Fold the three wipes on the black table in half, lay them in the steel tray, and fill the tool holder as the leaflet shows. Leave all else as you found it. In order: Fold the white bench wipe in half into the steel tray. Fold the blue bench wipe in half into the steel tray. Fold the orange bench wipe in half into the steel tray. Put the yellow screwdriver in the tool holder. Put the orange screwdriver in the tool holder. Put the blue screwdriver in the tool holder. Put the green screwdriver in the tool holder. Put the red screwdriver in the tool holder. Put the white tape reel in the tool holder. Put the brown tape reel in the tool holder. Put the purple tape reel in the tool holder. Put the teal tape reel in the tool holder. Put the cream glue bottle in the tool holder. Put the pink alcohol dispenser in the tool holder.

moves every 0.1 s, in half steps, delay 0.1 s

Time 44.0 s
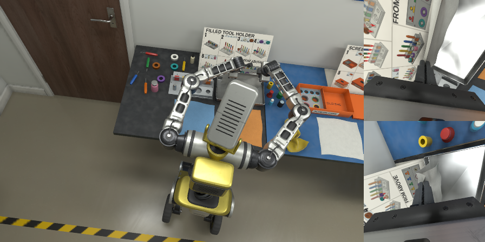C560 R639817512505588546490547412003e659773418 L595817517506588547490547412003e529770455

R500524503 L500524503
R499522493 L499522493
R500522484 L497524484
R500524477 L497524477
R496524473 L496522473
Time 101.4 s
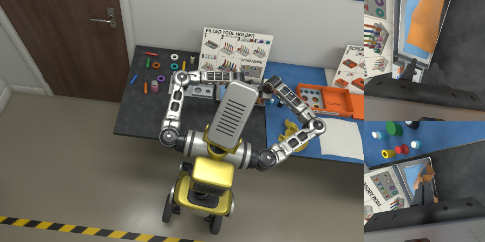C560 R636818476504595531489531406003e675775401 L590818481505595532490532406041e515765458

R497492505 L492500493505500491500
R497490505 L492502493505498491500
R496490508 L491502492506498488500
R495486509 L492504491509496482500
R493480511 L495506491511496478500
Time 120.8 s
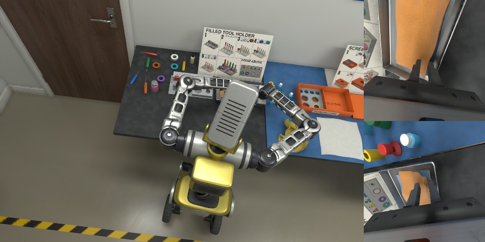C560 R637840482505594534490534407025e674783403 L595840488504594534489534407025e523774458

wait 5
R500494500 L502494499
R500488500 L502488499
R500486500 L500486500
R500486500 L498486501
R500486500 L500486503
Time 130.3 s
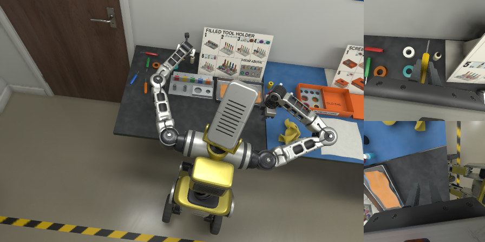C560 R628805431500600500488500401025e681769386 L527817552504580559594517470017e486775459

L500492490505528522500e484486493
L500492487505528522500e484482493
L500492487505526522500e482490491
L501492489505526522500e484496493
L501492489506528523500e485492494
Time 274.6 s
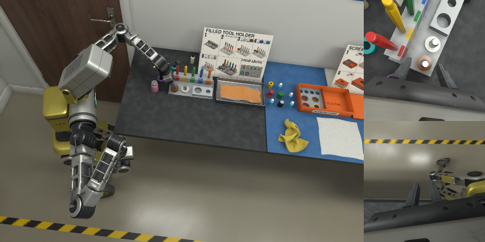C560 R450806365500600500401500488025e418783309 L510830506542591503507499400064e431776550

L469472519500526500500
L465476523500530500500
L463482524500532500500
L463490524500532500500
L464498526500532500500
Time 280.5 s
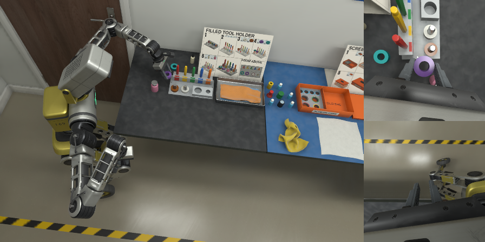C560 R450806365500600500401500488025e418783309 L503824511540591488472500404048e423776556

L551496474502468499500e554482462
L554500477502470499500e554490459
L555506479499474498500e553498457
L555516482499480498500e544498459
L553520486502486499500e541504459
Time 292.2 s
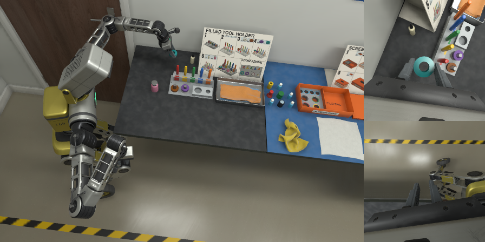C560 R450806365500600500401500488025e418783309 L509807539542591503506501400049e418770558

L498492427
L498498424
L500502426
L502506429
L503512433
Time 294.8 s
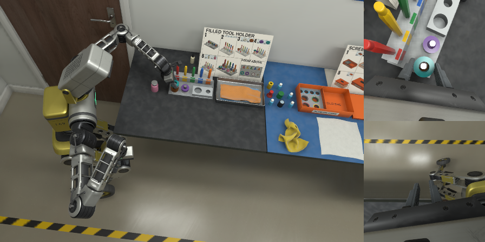C560 R450806365500600500401500488025e418783309 L513834504542591503506501400049e434777548

L500510500
L500510500
L500512500
L500512500
L500510500
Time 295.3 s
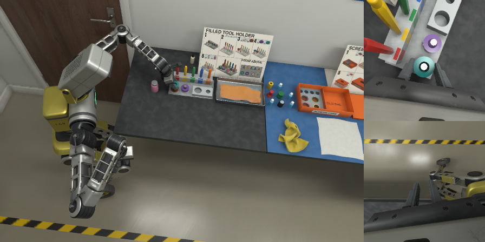C560 R450806365500600500401500488025e418783309 L513837504542591503506501400049e434779548

L500510500
L500510500
L500510500
L500510500
L500510500
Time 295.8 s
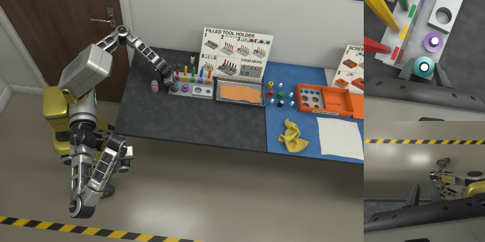C560 R450806365500600500401500488025e418783309 L513840504542591503506501400049e435780548

L500508500
L500504500
L500502500
L500502500
hold
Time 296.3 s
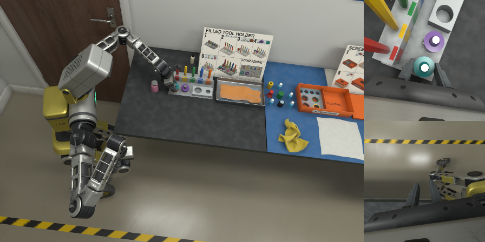C560 R450806365500600500401500488025e418783309 L513841504542591503506501400049e435781548

hold
L500500500500500500515
hold
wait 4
L500494500
L500486500e500486500
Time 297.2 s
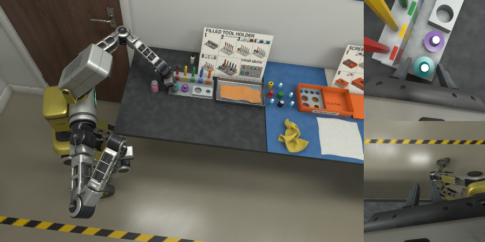C560 R450806365500600500401500488025e418783309 L513841504542591503506501400064e435781548

Re503502500 L500474500
L500464500
L498450501
L498434501499500498500e494468502
L497426505500500497500e490464503
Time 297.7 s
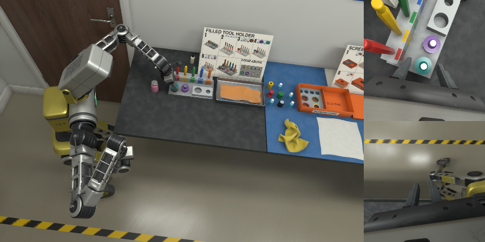C560 R450805365500600500401500488025e418783309 L513830504542591503506501400064e434775548

L496422508499502496500e487468506
L494424512501502494500e480476511
L495428519501502492482e476474512
L499440534500502490500e470482517
L502454547500504490500e465494523
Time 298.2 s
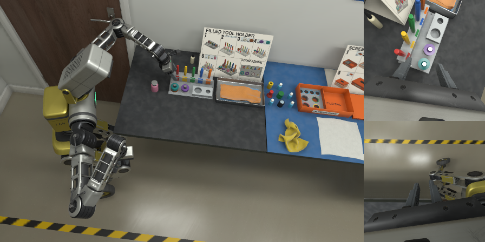C560 R450806365500600500401500488025e418784309 L512810508548588502504500400048e427768551

L507470563500504487500
L513484574500502487500
L517494581500502487500
L516498584500504487500
L518502586500504487500
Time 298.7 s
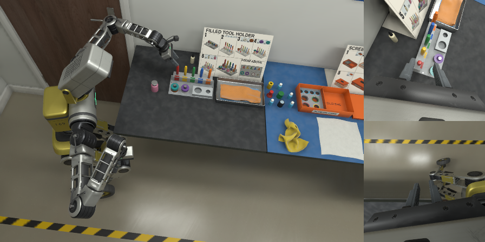C560 R450806365500600500401500488025e418783309 L515804527558582500501500400046e417772558

L519504585500504487500
L520512582500502487500
L520520576500502487500
L523534566500502490500
L524544558500502490500
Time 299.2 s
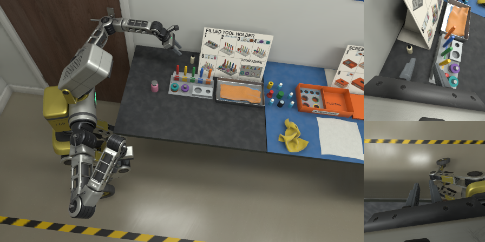C560 R450805365500600500401500488025e418783309 L520808550567574498498500400046e412777561

L526554548500502490500
L527562540501502492500
L529562530501502494500
L532556523501500494500
L533548515e530514486
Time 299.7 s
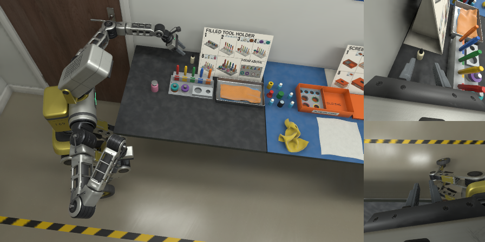C560 R450806365500600500401500488025e418783309 L528823561572569497496500400046e417785560

L532540508
L528528503
L521524501
L514514499499500498500
L508508501
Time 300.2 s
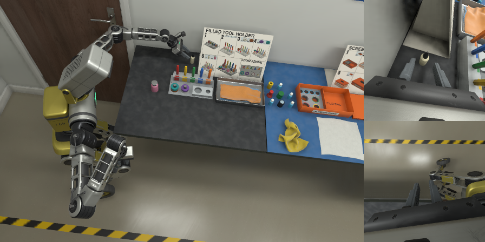C560 R450806365500600500401500488025e418783309 L535833563573569497496500400046e424788556

hold
hold
hold
L510508500
L518516501503502500500
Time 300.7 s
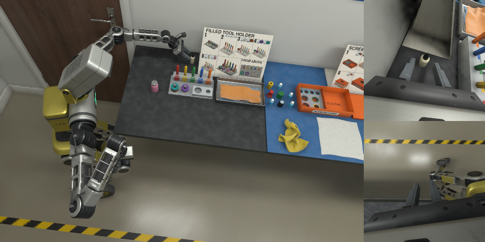C560 R450806365500600500401500488025e418783309 L536833563573568497496499400046e425789555

L522522498
L522520498500500500494
L522520498
L520516499500500500496
L514512499
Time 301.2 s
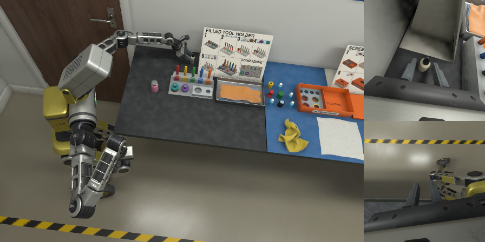C560 R450806365500600500401500488025e418783309 L542839563573568496495500400036e432792549

L508510501
hold
hold
hold
L500500500500500500503
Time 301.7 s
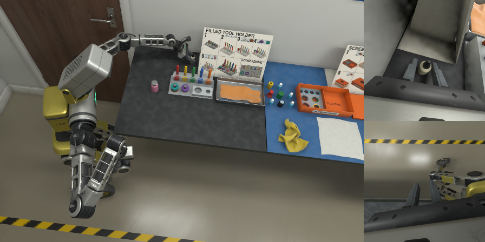C560 R450806365500600500401500488025e418783309 L543840563573568496495500400036e434793548

hold
L502500499500500500494
hold
L500500500500500500494
hold
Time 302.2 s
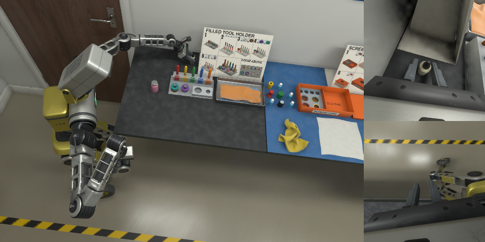C560 R450806365500600500401500488025e418783309 L544840563573568496495500400027e434793548

L500500500500500500494
L500500500
hold
hold
L500500500500500500494
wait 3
L500496500
L498492501
L496486501
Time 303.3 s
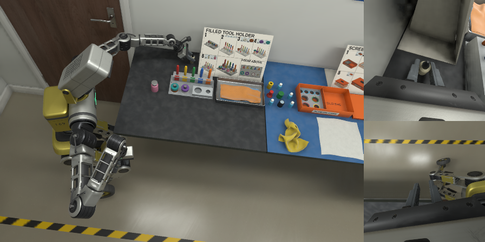C560 R450806365500600500401500488025e418783309 L544840563573568496495500400025e434793548

L494478499
L494470499
L492462499
L489452496
L487446493
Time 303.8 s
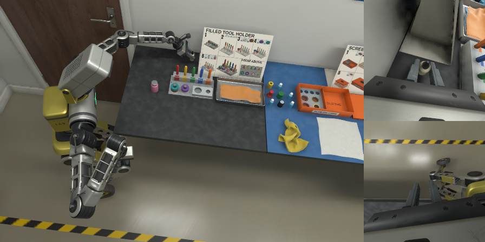C560 R450806365500600500401500488025e418783309 L542832562573568497495500400025e430788551

L484442487
L483438485
L482434484
L481432482
L481436479
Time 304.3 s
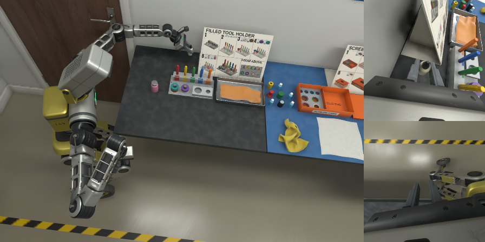C560 R450806365500600500401500488025e418783309 L537815559573568497495500400025e425780555

L484440474
L489448468500498500500
L493458459e494474499
L498472450500496500500
L502480439500496500500
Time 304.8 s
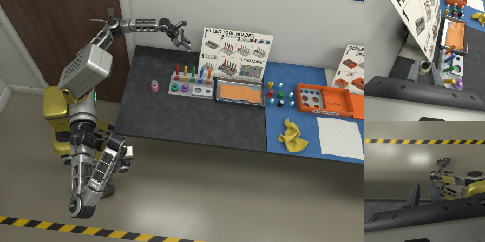C560 R450806365500600500401500488025e418783309 L534800550573568498497500400025e423773556

L506488431500496500500
L508494430500494500500
L508494430500494500500
L508494430500494500500
L508496427500494500500
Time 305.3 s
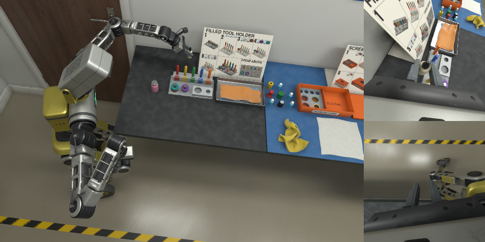C560 R450806365500600500401500488025e418783309 L535798531573568502502500400025e428770551

L509498428500494500500
L510498430500494500500e530484471
L513500433500496500500e532482467
L519506441500496500500
L527516450
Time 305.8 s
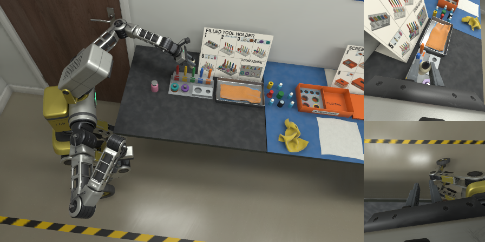C560 R450806365500600500401500488025e418783309 L539797511573568506507501400025e437766543

L534528460500498500500
L542534469
L548540477
L551544480
L550546483
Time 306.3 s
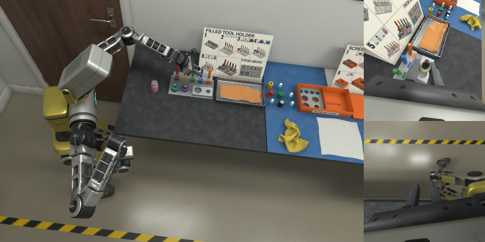C560 R450805365500600500401500488025e418783309 L550806502573569507509501400025e447771531

L549546484
L544546488
L538546490
L529546495
L522546495
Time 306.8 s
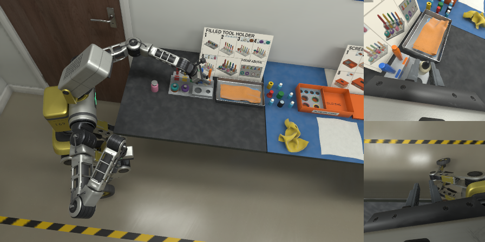C560 R450806365500600500401500488025e418783309 L562819499573568507508501400025e455780519

L516542497
L513540500
L508534501
L506526501
L504516499
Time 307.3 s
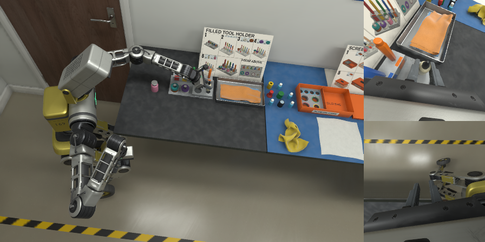C560 R450806365500600500401500488025e418783309 L566830498573568507509501400025e457786514

L503510500
L501504502
hold
hold
L502500499
L502502499
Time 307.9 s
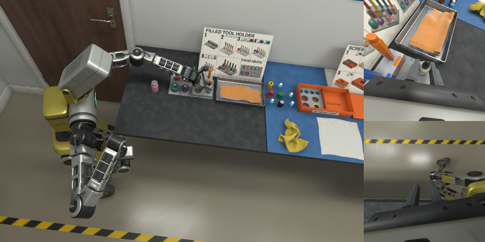C560 R450806365500600500401500488025e418783309 L566832498573568507509501400025e457787513

L502506499
L502508499
L502508499
L500510500500498500500
L500510500
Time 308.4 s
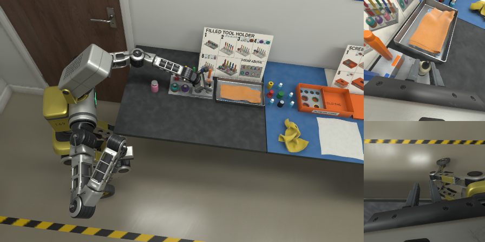C560 R450806365500600500401500488025e418783309 L567834498573568507509501400025e457788512

L500510500
L500512500
L500512500
L500510500
L498508501
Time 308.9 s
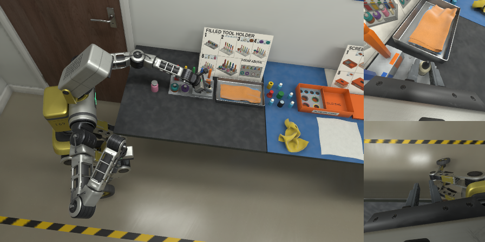C560 R450806365500600500401500488025e418783309 L567837498573568507509501400025e457789511

L500508500
hold
L500502500
hold
hold
L500500500500500500517
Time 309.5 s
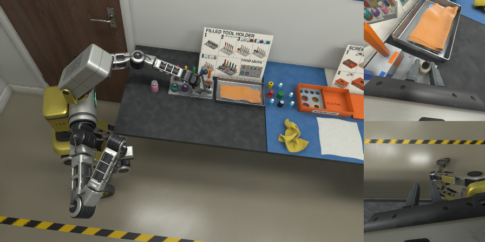C560 R450806365500600500401500488025e418783309 L567838498573568507509500400025e457790511

hold
hold
hold
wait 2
L497498500
L494494499
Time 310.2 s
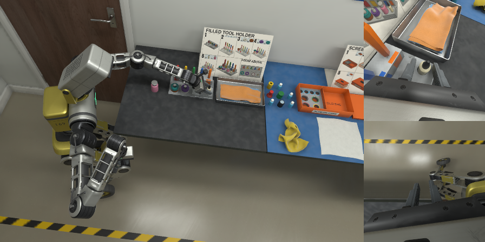C560 R450806365500600500401500488025e418783309 L566838498573568507509500400042e457790512

L490488500
L486482498
L476474499
L468470498500500503524
L459466500
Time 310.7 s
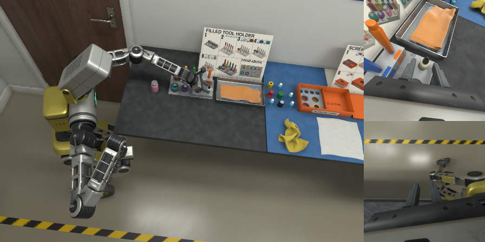C560 R450806365500600500401500488025e418783309 L561833498572569507510501400053e455785520

L450464499498500504500e478464549
L439466500499500508500e475462548
L430468502499498511500e469462548
L426472503499498511500
L421476504497498513500
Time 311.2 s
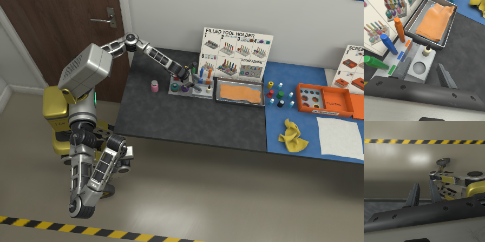C560 R450806365500600500401500488025e418783309 L543824498568573507511500401066e447775534

L418480507497498513500
L417486508499498511500
L415492506499498511500
L414496508499500511500
L414498508498500510500
